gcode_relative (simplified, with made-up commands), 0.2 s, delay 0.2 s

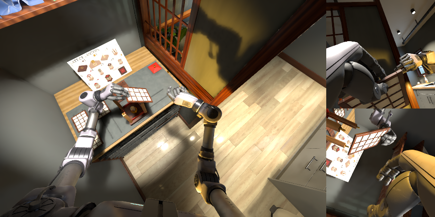R 540 -20 423, 91 35 -22, -34 93 11, 50, tips 15 14 124, 23 79 125, 5 79 125, -11 40 66, -27 38 60. L 475 244 392, 8 -91 -40, -32 35 -88, 0, tips 15 -39 123, 21 -55 125, 5 -53 125, -12 -43 56, -28 -40 51. Base. Camera 215 7 949, 36 5 -93, 13 -99 0

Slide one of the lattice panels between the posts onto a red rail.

T2 G91 G1 X22.0 Y-3.9 Z8.0 A14.9 B7.8 C2.2 S0.0
